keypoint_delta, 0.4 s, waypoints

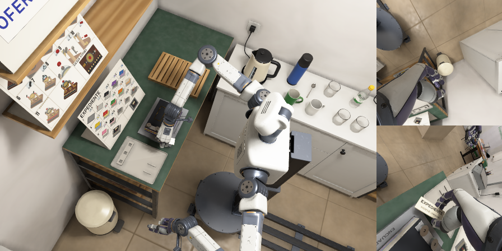R 19 1601 728, -22 96 19, -12 17 -98, 31, tips 15 23 124, 24 69 125, 7 70 125, -10 42 56, -22 42 51. L -22 1543 250, -93 31 19, -30 -95 4, 10, tips 15 -34 124, 24 -59 125, 7 -60 125, -10 -40 66, -21 -39 59. Camera 1703, 9 89 45, 100 -10 0

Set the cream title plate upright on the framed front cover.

R492479557533508485500496527t501514497i499494499m499493498r500499501l500500500 L501499500498497500501505500t500500500i500500500m500499500r500500499l500500500
